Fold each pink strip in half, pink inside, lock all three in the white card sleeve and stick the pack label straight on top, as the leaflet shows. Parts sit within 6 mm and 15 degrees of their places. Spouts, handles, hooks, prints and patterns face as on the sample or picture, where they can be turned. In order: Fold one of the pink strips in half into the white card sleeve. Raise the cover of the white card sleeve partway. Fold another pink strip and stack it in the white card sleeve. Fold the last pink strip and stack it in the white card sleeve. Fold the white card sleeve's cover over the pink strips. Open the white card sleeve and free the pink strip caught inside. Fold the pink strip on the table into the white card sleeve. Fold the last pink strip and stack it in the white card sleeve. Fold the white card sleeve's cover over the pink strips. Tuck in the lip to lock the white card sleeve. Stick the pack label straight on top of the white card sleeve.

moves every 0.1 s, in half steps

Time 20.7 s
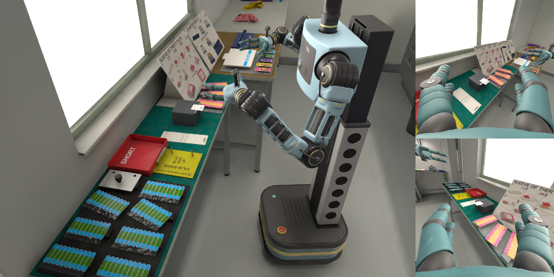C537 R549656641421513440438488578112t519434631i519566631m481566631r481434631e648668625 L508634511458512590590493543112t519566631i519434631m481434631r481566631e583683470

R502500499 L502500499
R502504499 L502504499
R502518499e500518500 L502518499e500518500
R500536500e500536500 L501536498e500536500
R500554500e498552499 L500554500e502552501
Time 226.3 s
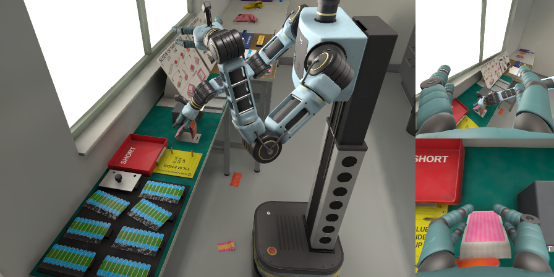C537 R462701546444582512522500598031t519474630i519521629m481541631r481458631e552653588 L489578487467512594594493534112t519566631i519434631m481434631r481566631e534642433

R501496502e492532506 L504536501e498538501
Re492538506 L503542503e498544499
R502496501e490540505 L503546503e498548499
Re490540505 L504548501e498548499
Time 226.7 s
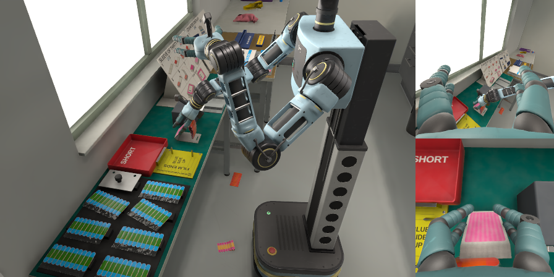C537 R462701546444582512522500598031t519474630i519521629m481541631r481458631e551658589 L490585487467512594594493534112t519566631i519434631m481434631r481566631e534649433

Re489540503 L502548501e500548500
Re489538503 L502546501e500546500
R502500501e489534501 L502540501e499542502
Re491528501 L504534501e499536502
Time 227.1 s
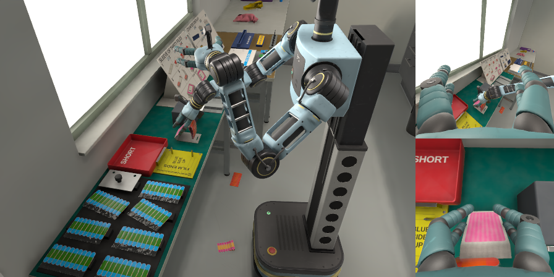C537 R462701546444582512522500598031t519474630i519521629m481541631r481458631e549665590 L489593487467512594594493534112t519566631i519434631m481434631r481566631e533657433

L504524501e499526502
L503516503e500516500
hold
hold
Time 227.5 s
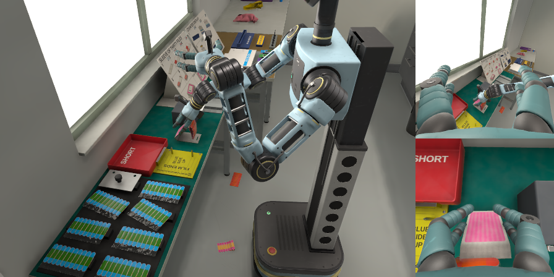C537 R462701546444582512522500598031t519474630i519521629m481541631r481458631e548668590 L489595487467512594594493534112t519566631i519434631m481434631r481566631e533660433

hold
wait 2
R499506502498500487500
R499512502494500473500
R498518501491500462500
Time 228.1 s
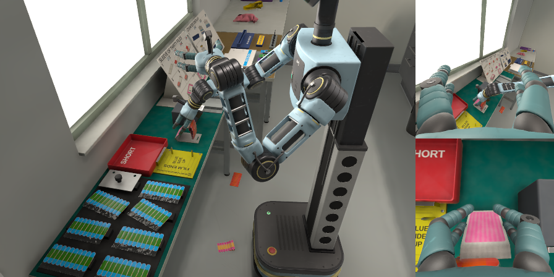C537 R462702546452587511522500598031t519474630i519521629m481541631r481458631e547667589 L490596487467512594594493534112t519566631i519434631m481434631r481566631e533660433

R500522500489500455500
R500522500489500453500
R502522499489500453500
R504520499491498455500
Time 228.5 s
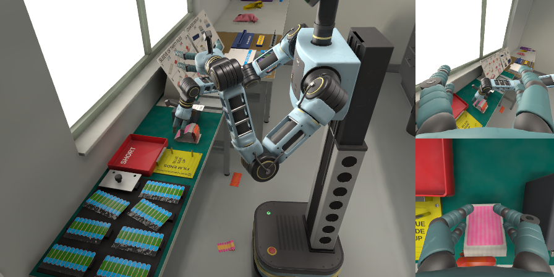C537 R462706546474596506522500598031t519474630i519521629m481541631r481458631e541662583 L489596487467512593594493534112t519566631i519434631m481434631r481566631e533661433

R506516500491498462500
R506510500493500475500
hold
L504498501
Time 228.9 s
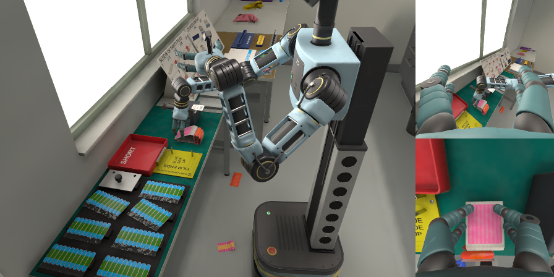C537 R463708546491600502522500598031t519474630i519521629m481541631r481458631e537658578 L489596487467512594594493534112t519566631i519434631m481434631r481566631e533661433

hold
hold
hold
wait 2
R503500503
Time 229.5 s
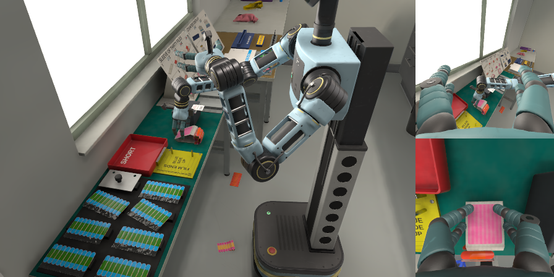C537 R463708546491600502522500598031t519474630i519521629m481541631r481458631e537658578 L489595487467512594594493534112t519566631i519434631m481434631r481566631e533660433

hold
hold
hold
hold
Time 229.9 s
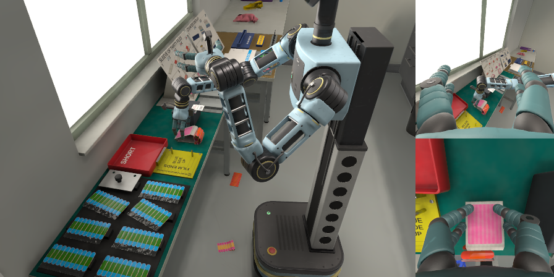C537 R463709546491600502522500598031t519474630i519521629m481541631r481458631e537658578 L489596487467512594594493534112t519566631i519434631m481434631r481566631e533660433

hold
hold
hold
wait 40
L505496504502500499500
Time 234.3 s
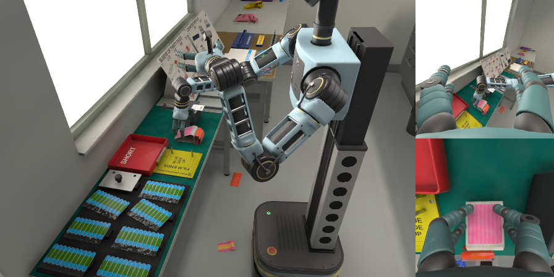C537 R463709546491600502522500598031t519474630i519521629m481541631r481458631e537658578 L489596487467512594594493534112t519566631i519434631m481434631r481566631e533660433

L509492511507502492500e500500500
L514484521515506484500e501500496
L520476529523510473500e502500494
L528468538533514462500e504502493
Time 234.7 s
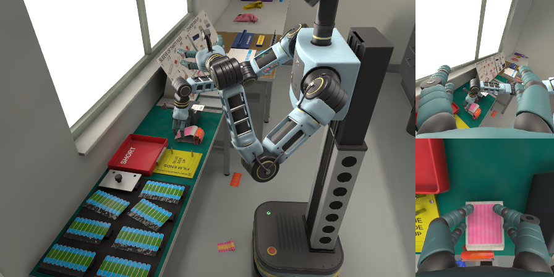C537 R463709546491600502522500598031t519474630i519521629m481541631r481458631e537658578 L491593490470508595594483531112t519566631i519434631m481434631r481566631e534660433

L536460546540520450500e507502492
L543454551549526435500e510504488
L549448552554532420500e510504486
L553444552558540405500e511504485
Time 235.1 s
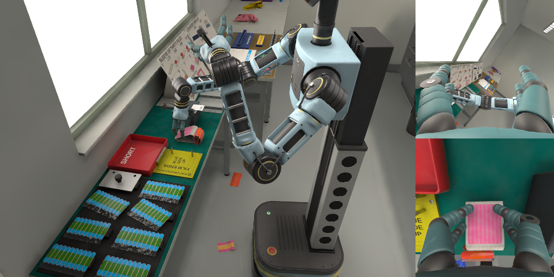C537 R463709546491600502522500598031t519474630i519521629m481541631r481458631e537658578 L498586498483492598584446510112t519566631i519434631m481434631r481566631e535660431

L554440548561550389500e511504485
L549440540563560375500e513504483
L538440533564570358500e515504484
L522446523562578345500e516504482
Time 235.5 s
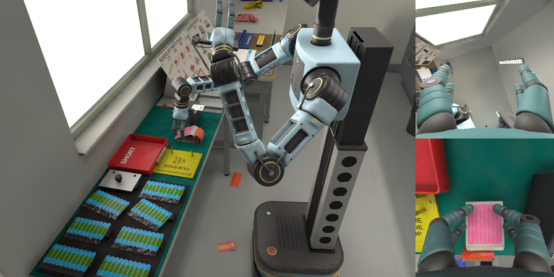C537 R463708546491600502522500598031t519474630i519521629m481541631r481458631e537658578 L507574505498460592514409460112t519566631i519434631m481434631r481566631e537661427

L502456515561588333500e516504482
L477472508564594325500e517504480
L450492506566598317500e518504481
L425520505570598312500e518504481
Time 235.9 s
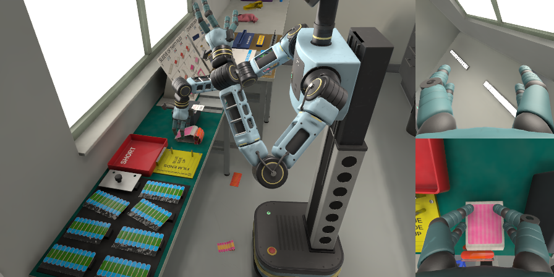C537 R463708546491600502522500598031t519474630i519521629m481541631r481458631e537658578 L502569506487434574416467456112t519566631i519434631m481434631r481566631e539661424

L406554505575596309500
L398588507581590309500e521502479
L393626509585578310500e520500477
L398662511588564314500e520498477
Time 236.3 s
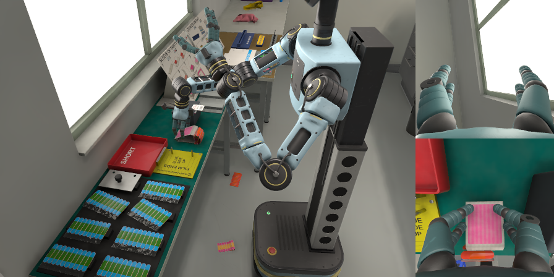C537 R463708546491600502522500598031t519474630i519521629m481541631r481458631e537658578 L486581507453436561422563505112t519566631i519434631m481434631r481566631e543661420

L412690509588548320500e518496476
L434712505588528328500e518494476
L459722498583510337500e515492477
L486724492576494347500e515492479
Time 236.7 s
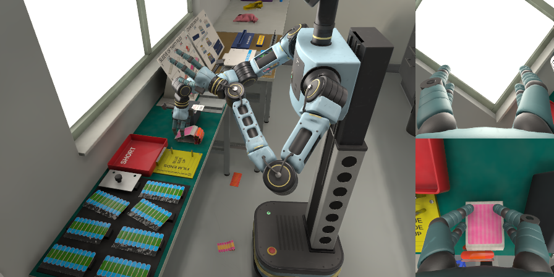C537 R463708546491600502522500598031t519474630i519521629m481541631r481458631e537658578 L472620507416483551521577560112t519566631i519434631m481434631r481566631e546661416

L510716482567482362500e514492481
L530702476556472377500e511494485
L544680472545464393500e508494488
L551654470536462409500e507496492
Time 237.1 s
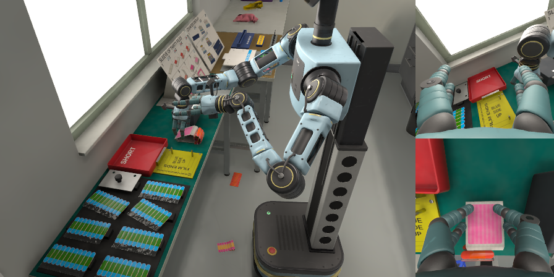C537 R463709546491600502522500598031t519474630i519521629m481541631r481458631e537658578 L476654503413530539547526584112t519566631i519434631m481434631r481566631e549660413

L553626470527464425500e504496493
L548600473518468441500e504498495
L540572479511474457500e501498498
L527546485506482473500e500498500
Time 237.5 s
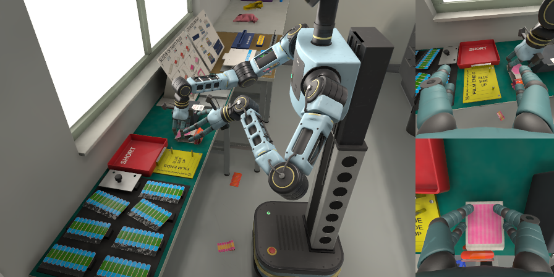C537 R463708546491600502522500598031t519474630i519521629m481541631r481458631e537658578 L484671498421554529536502593112t519566631i519434631m481434631r481566631e551660412

L517524493503490484500
hold
hold
hold
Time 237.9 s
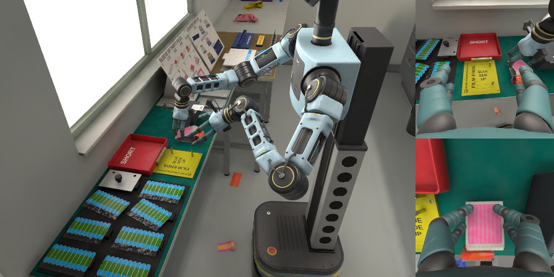C537 R463709546491600502522500598031t519474630i519521629m481541631r481458631e537658578 L485674497423558527533500594112t519566631i519434631m481434631r481566631e551660412

hold
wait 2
L503496503
hold
hold
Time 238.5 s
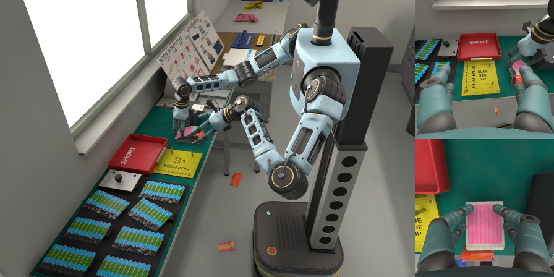C537 R463709546491600502522500598031t519474630i519521629m481541631r481458631e537658578 L485673497423558527533500594112t519566631i519434631m481434631r481566631e550660412

hold
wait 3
L505506512t500498500i500502500m500502500r500498500
L506516527499498502500t500488500i500512500m500512500r500488500
L510530549501494502500t500488500
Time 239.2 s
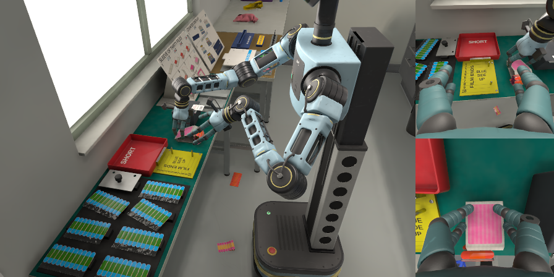C537 R463709546491600502522500598031t519474630i519521629m481541631r481458631e537658578 L485675500423557527533500594104t519560632i519439632m481439632r481561632e550661413

L514542569501492504500t500489500i500511500m500511500r500489500
L520552586501492504500t500499500i500501500m500501500r500499500e488556586
L523558597501492504500t500495501i500508501m500508501r500492501e492554596
L522560601501492504500t500499500i500501500m500501500r500499500e495550599
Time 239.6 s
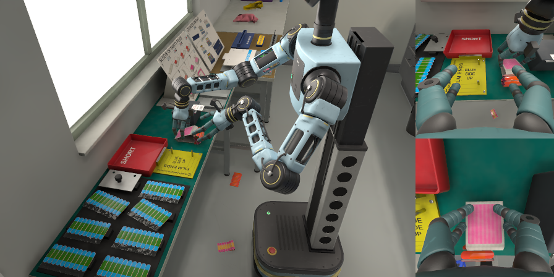C537 R463709546491600502522500598031t519474630i519521629m481541631r481458631e537658578 L488684514420555523528500596089t519553632i519447632m481447632r481553632e549670427

L522560601501492504500t500494500i500509501m500509501r500491501e512552604
L521556594501492504500t500491500i500513501m500513501r500487501e525548602
L521550584501492504500t500500499i500501500m500501500r500499500
L516540563501494502500t500496500i500507500m500507500r500493500
